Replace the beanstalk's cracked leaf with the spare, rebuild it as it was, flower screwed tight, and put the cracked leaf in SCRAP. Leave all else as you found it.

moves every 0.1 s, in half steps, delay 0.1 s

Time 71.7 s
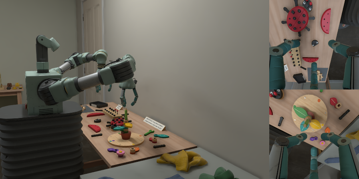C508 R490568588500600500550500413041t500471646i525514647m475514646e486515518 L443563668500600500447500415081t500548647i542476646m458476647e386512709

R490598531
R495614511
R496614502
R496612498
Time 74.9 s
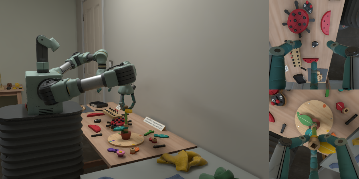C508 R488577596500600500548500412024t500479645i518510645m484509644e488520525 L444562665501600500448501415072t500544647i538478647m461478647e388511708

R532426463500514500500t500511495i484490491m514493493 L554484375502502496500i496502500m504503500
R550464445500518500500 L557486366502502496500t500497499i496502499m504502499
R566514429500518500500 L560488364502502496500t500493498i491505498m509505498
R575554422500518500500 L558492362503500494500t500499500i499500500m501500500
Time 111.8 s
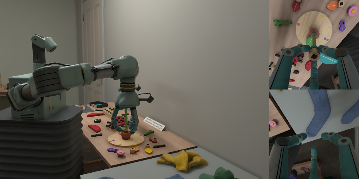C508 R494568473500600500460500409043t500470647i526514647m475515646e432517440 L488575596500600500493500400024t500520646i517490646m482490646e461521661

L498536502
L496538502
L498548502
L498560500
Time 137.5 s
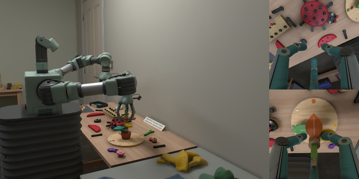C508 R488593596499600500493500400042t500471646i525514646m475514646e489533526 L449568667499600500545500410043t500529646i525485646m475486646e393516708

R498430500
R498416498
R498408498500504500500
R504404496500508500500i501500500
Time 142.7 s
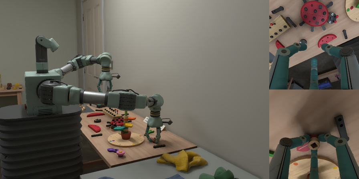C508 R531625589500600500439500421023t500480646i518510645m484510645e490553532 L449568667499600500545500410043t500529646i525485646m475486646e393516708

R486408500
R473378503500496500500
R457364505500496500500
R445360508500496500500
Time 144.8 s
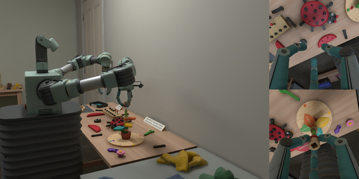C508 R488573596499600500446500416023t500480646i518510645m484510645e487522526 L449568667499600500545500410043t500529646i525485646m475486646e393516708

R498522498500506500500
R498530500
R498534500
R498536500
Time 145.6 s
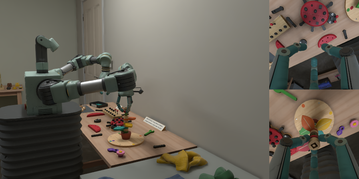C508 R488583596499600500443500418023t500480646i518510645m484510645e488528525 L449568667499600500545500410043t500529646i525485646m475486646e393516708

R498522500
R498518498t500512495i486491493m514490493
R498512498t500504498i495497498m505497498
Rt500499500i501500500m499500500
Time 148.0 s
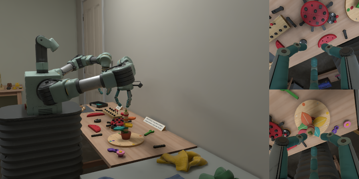C508 R486570590500600500455500411040t500471646i524514646m476514646e486520519 L449568668499600500545500410043t500529646i525485646m475486646e393516708

R466542375500456500500t500500501i501501500m499500500
R465570379500456500500t500499501i503502501
R466590390498456500500t500497501
R469604402498456500500
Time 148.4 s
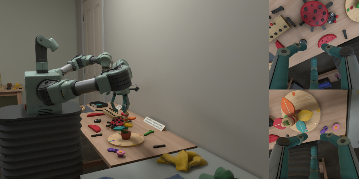C508 R481579571500600500477500403040t500472647i524514646m476513646e482525501 L449567667499600500545500410043t500529646i525485646m475486646e393516708

R473616414498458500500
R476624425500458500500
R481632439500458500500
R483634454500458500500
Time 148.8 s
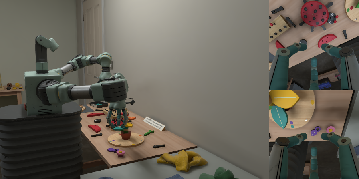C508 R478595560500600500497500400041t500471647i525514647m475514646e479533491 L449568667499600500545500410043t500529646i525485646m475486646e393516708

R487622468500458500500
R492600483500462500500
R495564491500474500500
R496534498
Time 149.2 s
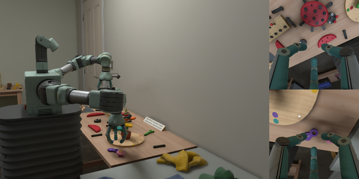C508 R477615555500600500520500402041t500471647i525514647m475514646e477544486 L450568667499600500545500410043t500529646i525485646m475486646e393516708

hold
hold
hold
hold
R496514500500502500500
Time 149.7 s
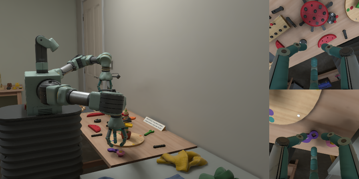C508 R476617555500600500523500403041t500471647i525514647m475514646e477545486 L450567667499600500545500410043t500529646i525485646m475486646e393516708

R496530500500506500500
R494544499
R496546500
R498538500
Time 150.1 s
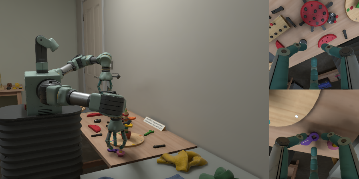C508 R476622555500600500520500402041t500471647i525514647m475514646e477548486 L450568667499600500545500410043t500529646i525485646m475486646e393516708

R498526500
R498514500
hold
hold
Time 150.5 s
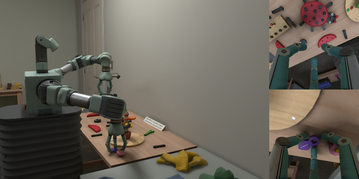C508 R476625555500600500520500402041t500472647i525515646m475514646e477550486 L449567667499600500545500410043t500529646i525485646m475486646e393516708

Rt500504500i497498500m503499500
Rt500508500i493496500m507497500
Rt500509497i490493496m511494496
Rt500517493i479487490m521488490
Rt500522489i473484483m527484483
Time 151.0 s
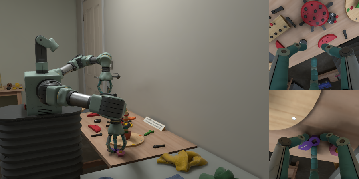C508 R476626555500600500520500402030t500477646i520512646m480512646e477550486 L449568667499600500545500410043t500529646i525485646m475486646e393516708

Ri476487486m523486486
hold
hold
R498476498500496500500
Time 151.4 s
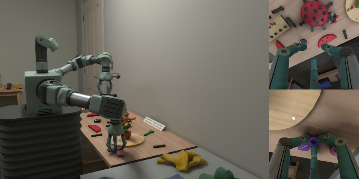C508 R476626555500600500520500402023t500480645i516510644m484510644e477550486 L449568667499600500545500410043t500529646i525485646m475486646e393516708

R498450500500492500500
R501412506500482500500
R502384516500472500500
R505368531498464500500
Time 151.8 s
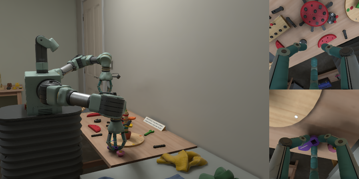C508 R476618555500600500525500403023t500480645i516510644m483510644e477545486 L450567667499600500545500410043t500529646i525485646m475486646e393516708

R509362545498460500500
R513366560498458500500
R518370570500458500500i478486486
R521378581500458500500
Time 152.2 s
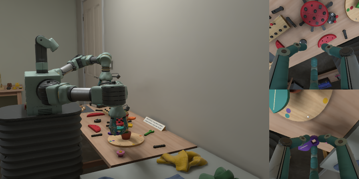C508 R478598562500600500545500411023t500480645i516510644m483510644e481533493 L450567667499600500545500410043t500529646i525485646m475486646e393516708

R522386589500458500500
R525394599500458500500
R526404606500458500500
R529416614500458500500
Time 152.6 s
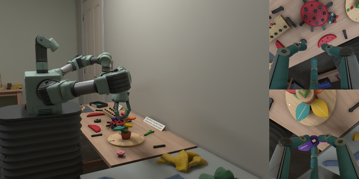C508 R482583573500600499562500421023t500480645i517510644m483510644e483524504 L450568667499600500545500410043t500529646i525485646m475486646e393516708

R527434614500460500500
R523464595500460500500
R516492570502464500500
R510506539502474500500
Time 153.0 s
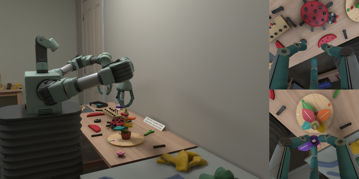C508 R486572591500600499577500437023t500480645i517510644m484510644e485515521 L449568668499600500545500410043t500529646i525485646m475486646e393516708

hold
hold
hold
hold
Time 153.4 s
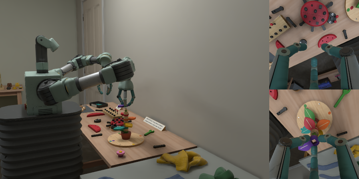C508 R488573596499600500584500446023t500480645i517510644m484510644e485516526 L449567667499600500545500410043t500529646i525485646m475486646e393516708

hold
R500506500500504498500
R500512498500508498500
R500522498
R498528498
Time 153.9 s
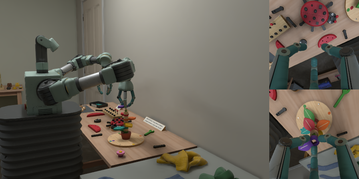C508 R488574596500600500583500444023t500480645i517510644m484510644e485516526 L449568668499600500545500410043t500529646i525485646m475486646e393516708

R498534498
R498534500t500515493i483489490m517488490
R498524500t500505498i494496497m506496497
R498512500t500499500i501500500m499500500
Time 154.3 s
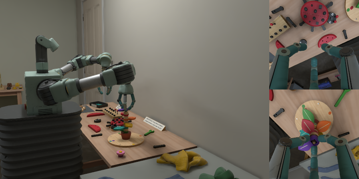C508 R488580596500600500582500443024t500479645i517510644m483510645e487520526 L449568667499600500545500410043t500529646i525485646m475486646e393516708

Rt500498500i502501500m498501500
Rt500497500i502502500m498502500
Rt500496500i503502500m497502500
R498498498t500492501i507504501m492504501
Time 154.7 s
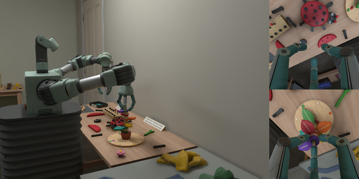C508 R488580596500600500582500443030t500476645i519512645m481512645e487520526 L449568667499600500545500410043t500529646i525485646m475486646e393516708

Ri507504501
Rt500495501i506503501m494503501
Ri504502501m497502501
Rt500498500m498501501
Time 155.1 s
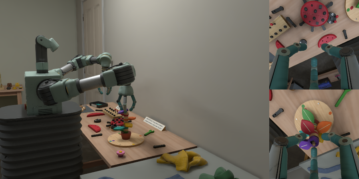C508 R488580596500600500582500443045t500469646i526516646m473515646e487520526 L449568667499600500545500410043t500529646i525485646m475486646e393516708

hold
Rt500499500
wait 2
R498478498
R497458492t500499500i501501500m499501500
R494450461
R490456426
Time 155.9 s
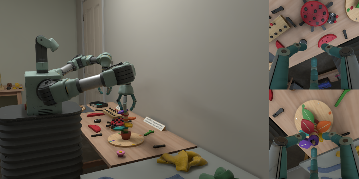C508 R488578596500600500582500443048t500468646i527516646m472516647e486519525 L450568667499600500545500410043t500529646i525485646m475486646e393516708

R489480388
R487502366
R486526354
R486542354
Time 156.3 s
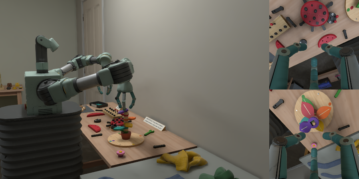C508 R487574580501600500582500443050t500467646i528517646m472517647e482518506 L449568667499600500545500410043t500529646i525485646m475486646e393516708

R486558360
R485572367
R486588378
R486602390
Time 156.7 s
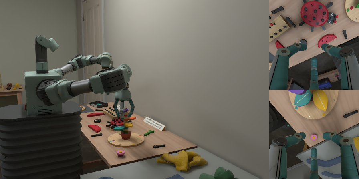C508 R485582560500600500582500443050t500467646i528517646m472517647e477524490 L450567667499600500545500410043t500529646i525485646m475486646e393516708

R488616408
R490626426
R491618451
R495602471
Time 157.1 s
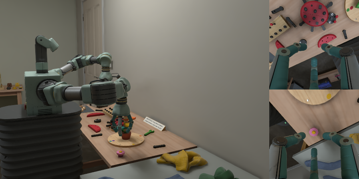C508 R484599545500600500582500443050t500467646i528517646m472517647e470535476 L449567667499600500545500410043t500529646i525485646m475486646e393516708

R495566487
hold
hold
R498500500500500500500
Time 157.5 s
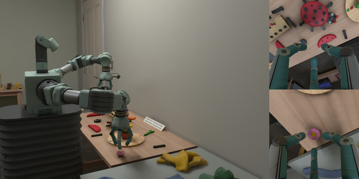C508 R484613541500600500582500443050t500467646i528517646m472517647e468541473 L450568667499600500545500410043t500529646i525485646m475486646e393516708

hold
R498498500
R498500502
R496516502
R496532502
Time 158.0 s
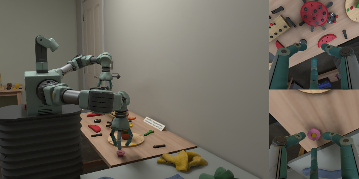C508 R483613541500600500582500443050t500467646i528517646m472517647e468541474 L450567667499600500545500410043t500529646i525485646m475486646e393516708

R496544500
R496544500
R498536500
R498526500
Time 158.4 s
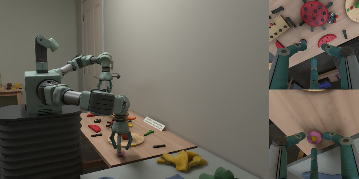C508 R483619541500600500582500443050t500467646i528517646m472517647e469543474 L450567667499600500545500410043t500529646i525485646m475486646e393516708

hold
hold
hold
Rt500504500i497498500m504498500
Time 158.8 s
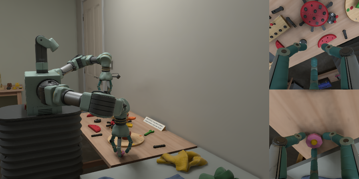C508 R483622541500600500582500443050t500467646i528517646m472517647e469545475 L450567667499600500545500410043t500529646i525485646m475486646e393516708

Rt500508500i494496500m506496500
Rt500505499i493495498m508495498
Rt500502500i499499500m502499500
Rt500501500i499499500m502499500
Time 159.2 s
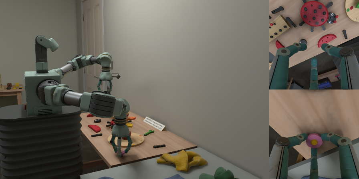C508 R483622541500600500582500443039t500472646i524514646m476513646e469545475 L450567667499600500545500410043t500529646i525485646m475486646e393516708

Rt500511497i488494496m512493495
Rt500519492i477487489m523487488
Rt500522490i473484485m528484484
Rm526485485
